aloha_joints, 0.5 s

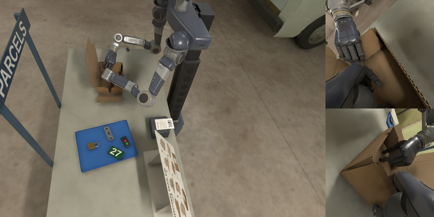R joints 45 7 -44 96 44 -76 -98, 461 -118 28, 45 1 -89, 5 100 4, 21, tips 14 31 123, 21 68 125, 4 66 124, -13 64 121, -27 67 109. L joints 40 50 -90 80 81 -61 -58, 435 44 17, 1 1 -100, 3 100 1, 25, tips 16 -16 124, 15 -69 124, 7 -43 71, -10 -40 63, -22 -40 57. Torso joints 597. Base. Camera 407 1045 1117, -22 -55 -80, -97 18 15
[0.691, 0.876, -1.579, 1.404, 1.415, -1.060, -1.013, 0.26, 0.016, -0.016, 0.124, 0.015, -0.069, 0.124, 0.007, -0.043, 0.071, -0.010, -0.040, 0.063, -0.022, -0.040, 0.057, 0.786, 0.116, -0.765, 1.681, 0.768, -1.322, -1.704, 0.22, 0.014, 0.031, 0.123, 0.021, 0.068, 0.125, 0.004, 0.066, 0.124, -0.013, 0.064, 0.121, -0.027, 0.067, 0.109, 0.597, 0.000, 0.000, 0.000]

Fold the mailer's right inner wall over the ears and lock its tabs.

[0.692, 0.860, -1.583, 1.380, 1.420, -1.050, -1.040, 0.27, 0.015, -0.019, 0.124, 0.014, -0.075, 0.125, 0.007, -0.043, 0.072, -0.010, -0.040, 0.064, -0.021, -0.040, 0.058, 0.677, 0.254, -0.878, 1.654, 0.606, -1.375, -1.345, 0.10, 0.018, 0.036, 0.122, 0.021, 0.066, 0.125, 0.004, 0.065, 0.123, -0.012, 0.063, 0.121, -0.027, 0.067, 0.109, 0.596, 0.000, 0.000, 0.000]
